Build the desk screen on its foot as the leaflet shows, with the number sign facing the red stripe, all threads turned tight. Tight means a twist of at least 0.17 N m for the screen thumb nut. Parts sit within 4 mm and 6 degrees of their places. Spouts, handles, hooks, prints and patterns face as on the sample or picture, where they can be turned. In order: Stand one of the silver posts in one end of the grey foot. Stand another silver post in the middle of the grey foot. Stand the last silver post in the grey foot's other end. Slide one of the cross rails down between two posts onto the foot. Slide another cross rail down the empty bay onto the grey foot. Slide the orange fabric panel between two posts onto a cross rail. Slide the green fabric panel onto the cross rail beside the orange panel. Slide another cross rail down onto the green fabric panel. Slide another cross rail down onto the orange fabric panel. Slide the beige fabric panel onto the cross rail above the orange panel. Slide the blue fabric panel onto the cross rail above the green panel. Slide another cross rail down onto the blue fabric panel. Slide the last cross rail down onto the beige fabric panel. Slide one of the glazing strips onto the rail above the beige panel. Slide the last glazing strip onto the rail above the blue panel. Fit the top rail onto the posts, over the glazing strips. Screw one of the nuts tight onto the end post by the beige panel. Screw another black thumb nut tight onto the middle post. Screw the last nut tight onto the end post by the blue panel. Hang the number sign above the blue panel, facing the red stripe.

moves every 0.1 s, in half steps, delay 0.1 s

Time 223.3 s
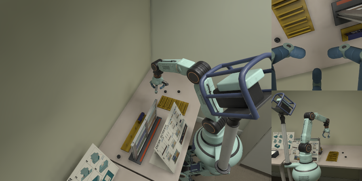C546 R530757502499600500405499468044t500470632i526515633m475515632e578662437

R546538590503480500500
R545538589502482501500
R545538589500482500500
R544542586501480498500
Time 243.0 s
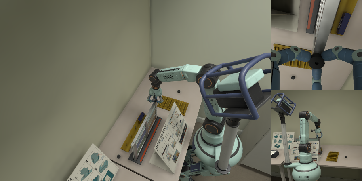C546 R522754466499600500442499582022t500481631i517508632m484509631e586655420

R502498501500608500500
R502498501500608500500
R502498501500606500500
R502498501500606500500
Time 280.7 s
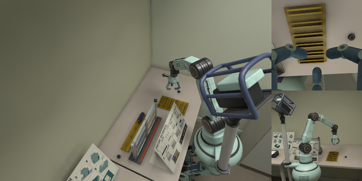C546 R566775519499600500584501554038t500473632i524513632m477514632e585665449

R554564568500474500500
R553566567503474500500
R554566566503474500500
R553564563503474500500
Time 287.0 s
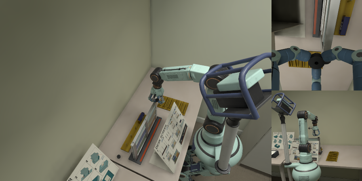C546 R521743452500600499433501574021t500480631i516509631m484508631e593653414

R436500410497468500500
R435504412496468502500
R439512417498470503500
R446520427499472502500
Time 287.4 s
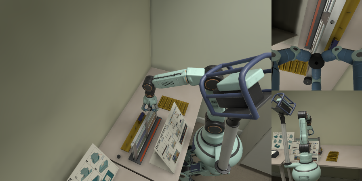C546 R509743435500600499419501558021t500480631i516509631m484508631e588654414

R465530453497478500500
R483534476497486500500
R495522494499494502500
R500508500
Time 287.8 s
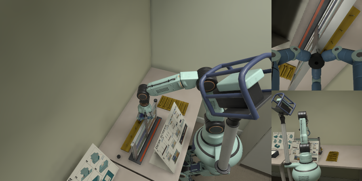C546 R501749424500600498410501544021t500480631i516509631m484508631e581656414

hold
R500500500
hold
R500504500
R500510500499500502500
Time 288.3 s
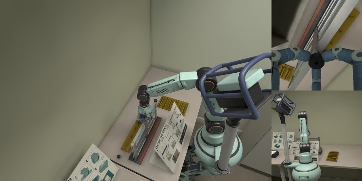C546 R501750424500600498410500544021t500480631i516509631m484508631e581656414

R499512502
R499512502
R498512499
R501512498
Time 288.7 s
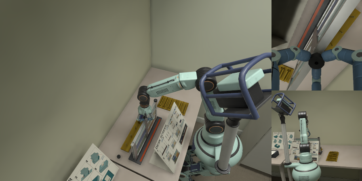C546 R501752424499600497410500544021t500480631i516509631m484508631e580657414

R500512500
R500510500
R500508500i491494493
R500500500
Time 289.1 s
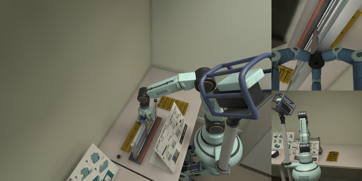C546 R501754424499600497410500544021t500480631i516508631m484508631e580657414

hold
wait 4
R500500500503516500500
R500498500506536499500
R500498500503566500500
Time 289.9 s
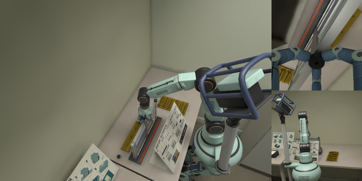C546 R501754424499600499414500551021t500480631i517508631m485509631e580657414

R500500500500594500500
R500500500500608500500
R500500500500610500500
R498500499500608500500i489495494m508495495
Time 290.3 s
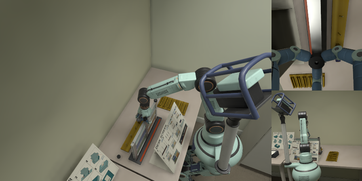C546 R501754424499600500467500594021t500480631i517508631m485509631e580657414

R498500499500610500500
R500500500500608500500
R500500500500608500500
R499500502500610500500
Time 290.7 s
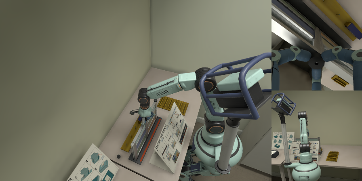C546 R501754424499600500546501589021t500480631i516508631m484509631e580657414

R499500502500610500500
R500500500500608500500
R500498500500602500500
R499500502500564500500
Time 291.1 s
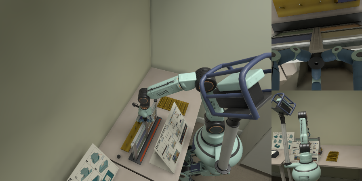C546 R501754424499600500596501527021t500480631i516508631m484509631e580657414

R499500502500524500500
hold
hold
Rt500505498i493496496m508496496
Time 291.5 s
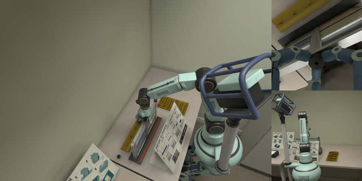C546 R501754424499600500600501507021t500480631i516508631m484509631e580657414

R499500502498494499500t500502499i497498499m503498499
R499500502498480499500t500499500i501500500m499500500
R499500502500462500500t500497500i503501500m497502500
R500500500500434500500t500496500i504502500m497502500
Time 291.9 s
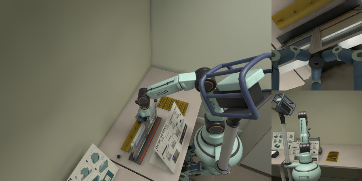C546 R501754424499600499598501522025t500479632i517509632m481509632e580657414

R500500500500410500500
R500500500500400500500i502501500
R500500500500396500500i502501500m499501500
R500500500500396500500m499502500
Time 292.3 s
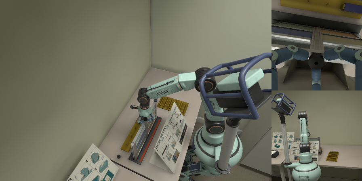C546 R501754424499600500558501581031t500476632i520511632m479511632e580657414

R500500500500398500500i501501500
R500500500500398500500t500499501i501501501
R500500500500398500500
R500500500500396500500
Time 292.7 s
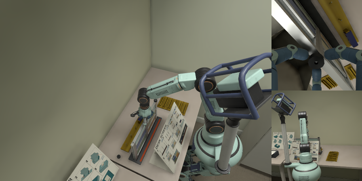C546 R501754424499600500495500600033t500475632i521512632m479512632e580657414

R500500500500398500500
R500500500500396500500
R500500500500396500500
R500500500500396500500
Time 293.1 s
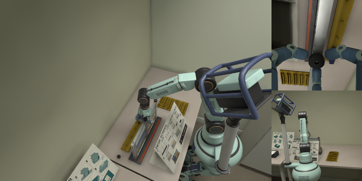C546 R501754424499600500420499560034t500475633i522512633m479512632e580657414

R500500500500398500500
R500500500500398500500
R500500500500398500500
R500500500500398500500
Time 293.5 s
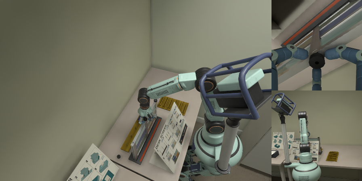C546 R501754424499600500401499487034t500475633i522512633m479512632e580657414

R500500500500398500500
R500500500500398500500
R500500500500396500500
R500500500500398500500
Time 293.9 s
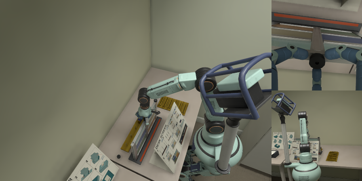C546 R501754424499600500438499421034t500475633i522512633m479512632e580657414

R500500500501398498500
R500500500501398498500
R498500499500396500500
R500500500499396502500
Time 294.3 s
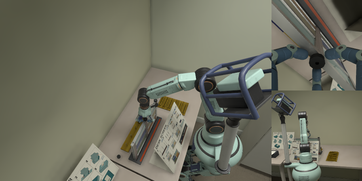C546 R501754424500600500511500401034t500475633i522512633m479512632e580657414

R500500500500398500500
R500500500500398500500
R500500500500402500500
R500500500500440500500
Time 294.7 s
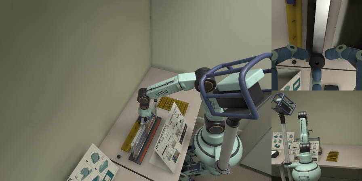C546 R501754424500600500576500435034t500475633i522512633m479512632e580657414

R500500500
hold
hold
Rt500506500i495498500m504498500
R501500498500506500500
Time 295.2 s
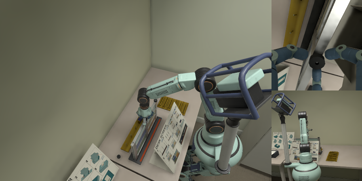C546 R501754424500600500582500442034t500475633i522512633m479512632e580657414

R501500498500520500500i495498500m504498500
R500500500500538500500t500500499i498499499m501499500
R500500500500570500500t500501498i497498497m503498498
R500500500500596500500t500504497i494496495m505497496
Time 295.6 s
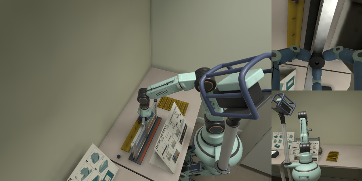C546 R501754424500600500560500420025t500479632i517510633m482510632e580657414

R500500500500606500500i493497496m506496496
R500500500500608500500t500504498i493497496
R500498500500610500500
R500498500500610500500
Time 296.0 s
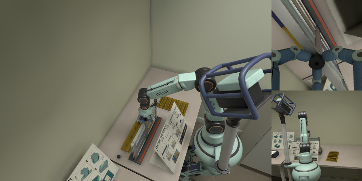C546 R501754424499600499484499401022t500480631i516509631m483510631e580657414

R500498500500612500500
R500498500500610500500
R499498502500610500500
R499498502500610500500
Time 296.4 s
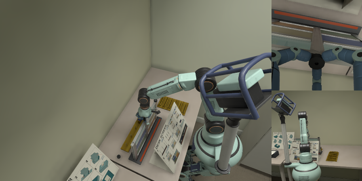C546 R501754424499600500422499437022t500480631i516509631m483510631e580657414

R500498500500612500500
R500498500500610500500
R500498500500610500500
R500498500500608500500
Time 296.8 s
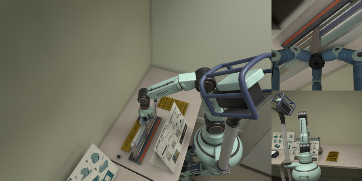C546 R501754424499600500403499526022t500480631i517509632m484510631e580657414

R500498500499608502500
R502498501499610502500i494498496
R502498501500612500500
R500498500500610500500
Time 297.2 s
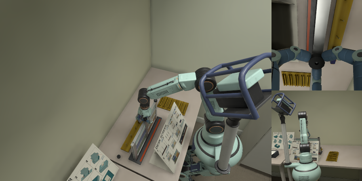C546 R501754424499600500454500589022t500480631i517509632m484510631e580657414

R500498500500610500500m505496496
R502498501500612500500
R500498500500610500500
R500498500500610500500
